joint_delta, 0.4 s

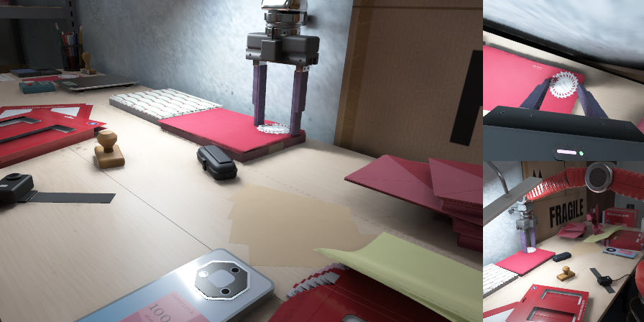R joints -47 70 39 0 71 -7, 549 573 34, 0 0 -100, 81 -58 0, 72. Camera 500 -139 239, -2 93 -38, 100 3 3

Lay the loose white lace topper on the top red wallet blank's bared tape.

R500498504500498500513
